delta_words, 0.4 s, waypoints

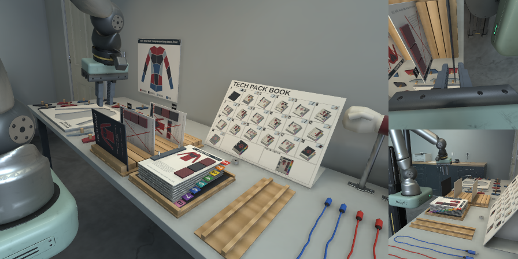R -252 148 622, -16 96 21, -67 5 -74, 19. Camera 349, 3 33 95, 100 -8 0

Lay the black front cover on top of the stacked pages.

R right 2 down 57 away 3 tipaway 0
